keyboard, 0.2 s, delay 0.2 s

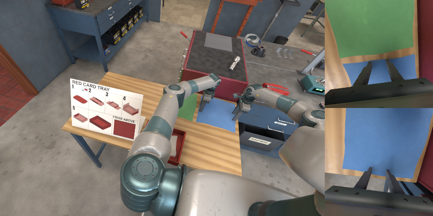R 589 837 633, 0 100 0, 28 0 96, 52. L 357 837 700, 0 100 0, 29 0 96, 52. Base. Camera 1650, 6 78 62, 100 -8 0

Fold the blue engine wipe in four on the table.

R> x10 L> d1 x10
